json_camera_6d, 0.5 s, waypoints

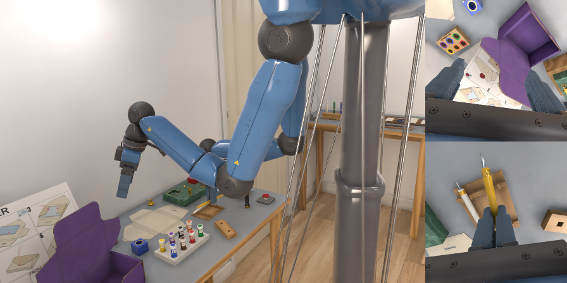R -2 238 1398, 6 95 29, 69 17 -71, 9. L -260 132 1013, -27 93 26, 9 29 -95, 94. Base. Camera 697, -7 -95 -30
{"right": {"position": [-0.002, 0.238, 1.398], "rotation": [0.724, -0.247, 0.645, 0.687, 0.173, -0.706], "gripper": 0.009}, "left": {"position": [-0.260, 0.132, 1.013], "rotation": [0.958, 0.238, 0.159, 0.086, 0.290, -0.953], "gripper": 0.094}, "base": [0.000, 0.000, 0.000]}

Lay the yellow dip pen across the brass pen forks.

{"right": {"position": [-0.028, 0.182, 1.425], "rotation": [0.987, -0.017, -0.161, -0.149, 0.296, -0.943], "gripper": 0.000}, "left": {"position": [-0.260, 0.132, 1.013], "rotation": [0.958, 0.237, 0.159, 0.086, 0.290, -0.953], "gripper": 0.094}, "base": [0.000, 0.000, 0.000]}
